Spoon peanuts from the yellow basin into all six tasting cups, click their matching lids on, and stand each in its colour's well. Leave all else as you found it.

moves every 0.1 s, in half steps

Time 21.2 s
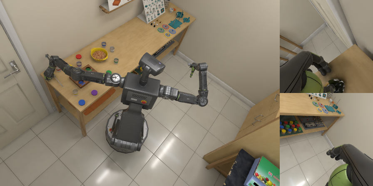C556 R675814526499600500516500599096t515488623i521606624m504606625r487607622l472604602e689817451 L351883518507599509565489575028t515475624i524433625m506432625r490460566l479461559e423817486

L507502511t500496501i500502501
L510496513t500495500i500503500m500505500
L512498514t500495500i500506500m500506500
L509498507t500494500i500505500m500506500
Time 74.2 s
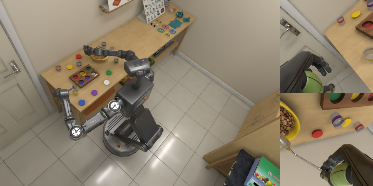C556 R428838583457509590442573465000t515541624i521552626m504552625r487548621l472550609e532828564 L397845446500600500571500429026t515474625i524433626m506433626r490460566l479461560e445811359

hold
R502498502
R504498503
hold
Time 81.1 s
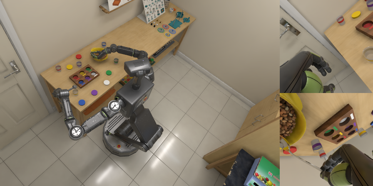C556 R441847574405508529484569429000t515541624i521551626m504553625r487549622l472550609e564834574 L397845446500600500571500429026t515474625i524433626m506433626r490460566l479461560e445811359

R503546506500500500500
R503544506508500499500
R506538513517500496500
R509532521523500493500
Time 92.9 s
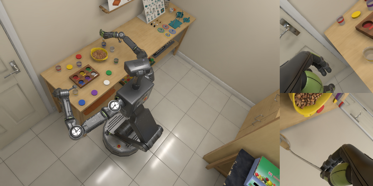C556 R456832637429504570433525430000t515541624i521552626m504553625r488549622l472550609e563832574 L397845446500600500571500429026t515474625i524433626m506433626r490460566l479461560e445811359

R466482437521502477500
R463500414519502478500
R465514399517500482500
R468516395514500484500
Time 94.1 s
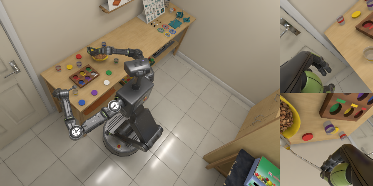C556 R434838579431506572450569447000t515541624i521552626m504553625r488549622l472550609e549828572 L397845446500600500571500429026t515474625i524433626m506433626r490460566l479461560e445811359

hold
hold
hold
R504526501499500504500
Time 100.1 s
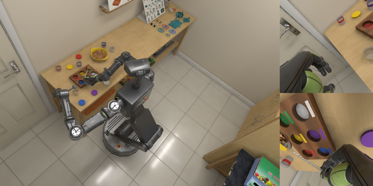C556 R434860505401504513504600496000t515541624i521552626m504553625r487548622l472550609e522827557 L397845446500600500571500429026t515474625i524433626m506433626r490460566l479461560e445811360

R501498397502470500500
R499498397500470500500
R499496397500468500500
R499498397500468500500
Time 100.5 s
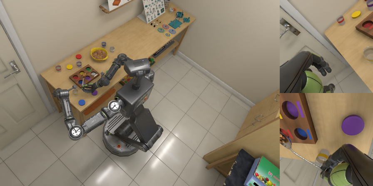C556 R433860479401504487504600497000t515541624i521552626m504553625r487548622l472550609e514827549 L397845446500600500571500429026t515474625i524433626m506433626r490460566l479461560e445811360

R499498397500468500500
R501498397502468500500e470530450
R501498401502470498500e477556445
R499500413500474498500e481542449
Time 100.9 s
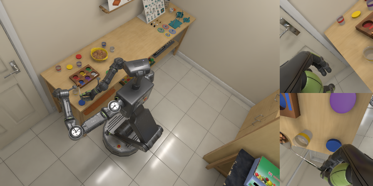C556 R433860456406505465505600499000t515541624i521552626m504553625r487548622l472550609e508833538 L397846446500600500571500429026t515474625i524433626m506433626r490460566l479461560e445811360

R501498434500480500500e483510463
R503496464500488502500
R504498488
R502498500
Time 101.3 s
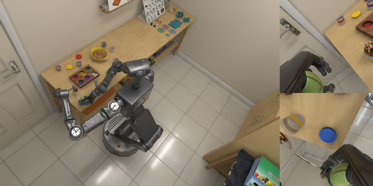C556 R433860446410504456505600499000t515541624i521552626m504553625r487548622l472550609e505834533 L397845446500600500571500429026t515474625i524433626m506433626r490460566l479461560e445811360

hold
hold
hold
R502494500492500497500
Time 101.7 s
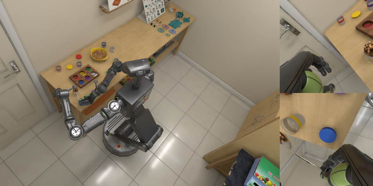C556 R433860446410504456505600499000t515541624i521552626m504553625r487548622l472550609e505834533 L397845446500600500571500429026t515474625i524433626m506433626r490460566l479461560e445811360

R502492500483500492500
R502490502476500487500
R502488502470500486500
R499482506468500486500
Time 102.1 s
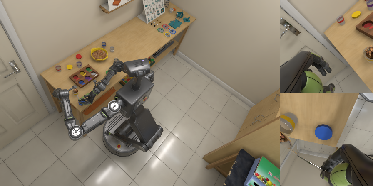C556 R433858446411504455514597482000t515541624i521552626m504553625r487548622l472550609e507836535 L397845446500600500571500429026t515474625i524433626m506433626r490460566l479461560e445811360

R496478512470500484500e510494519
R494472515470498486500e507474525
R491470519470500486500e509478525
R491470523472500486500
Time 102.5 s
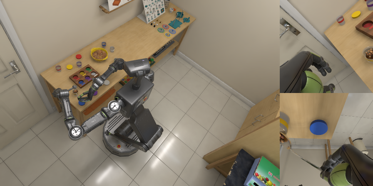C556 R431854449411504454524590463000t515541624i521552626m504553625r487548622l472550609e510833541 L397845446500600500571500429026t515474625i524433626m506433626r490460566l479461560e445811360

R491470523472500486500
R491472523472500486500
R491474523472498486500
R491474525473498488500
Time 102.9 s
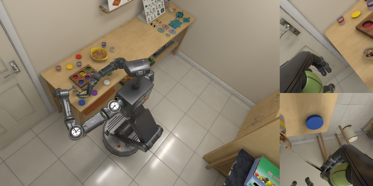C556 R429848454412505454533576444000t515541624i521552626m504553625r487548622l472550609e513834544 L397845446500600500571500429026t515474625i524433626m506433626r490460566l479461560e445811360

R491476525473500488500
R490476527472500486500
R488478531470500486500
R485480534470500484500
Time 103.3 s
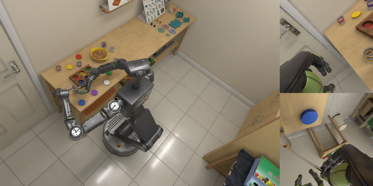C556 R426843459412504453540559430000t515541624i521552626m504553625r487548622l472550609e515840545 L397845446500600500571500429026t515474625i524433626m506433626r490460566l479461560e445811360

R485480536468500484500
R485482536468500486500
R485486536470500486500
R488490531474500486500
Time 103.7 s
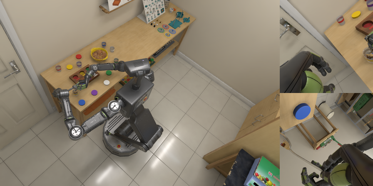C556 R422840467412503452546535419000t515541624i521552626m504553625r487548622l472550609e517846543 L397845446500600500571500429026t515474625i524433626m506433626r490460566l479461560e445811360

R491492525479500489500
R494494513489500494500
hold
hold
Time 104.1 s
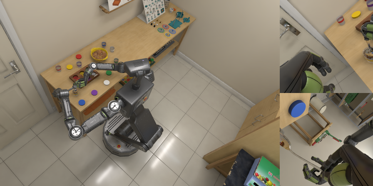C556 R419839472413503451548522415000t515541624i521552626m504553625r487549622l472550609e516848541 L397845446500600500571500429026t515474625i524433626m506433626r490460566l479461560e445811360

R504498501t501527488i497476488m501497499
R504492501
R504468499502500502500e493476507
R506444497505500505500
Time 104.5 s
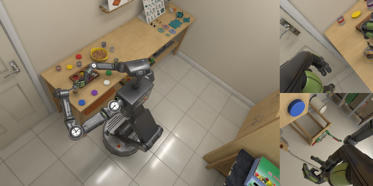C556 R419836472413503451548522415000t514540625i522551626m505552625r487549622l472550609e516846542 L397845446500600500571500429026t515474625i524433626m506433626r490460566l479461560e445811360

R517446496517504508500
R526466503527506512500
R531486542525512509500
R533500585518518504500e552478563
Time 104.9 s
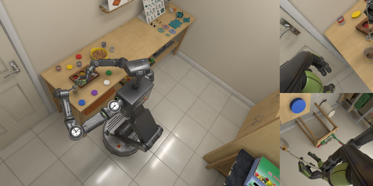C556 R423829475410504456542538418000t514540625i522551626m505552625r487549622l472550609e518838550 L397845445500600500571500429026t515474625i524433626m506433626r490460566l479461560e445811360

R534506605514520502500e562484565
R532506607512520502500e563490555
R531506605512520502500e562492547
R531508603512520502500e565492543
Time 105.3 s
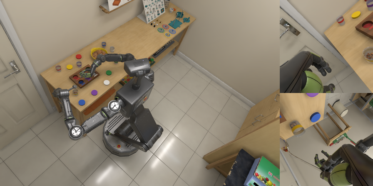C556 R430831498404507471528547416000t514540625i522550626m505552625r487549622l472550609e533835563 L397845446500600500571500429026t515474625i524433626m506433626r490460566l479461560e445811360

R531508603512520502500e567492539
R531506605512520504500t502528487i497478488e564492533
R531508605512520502500e565492529
R531510605510520501500e561492524
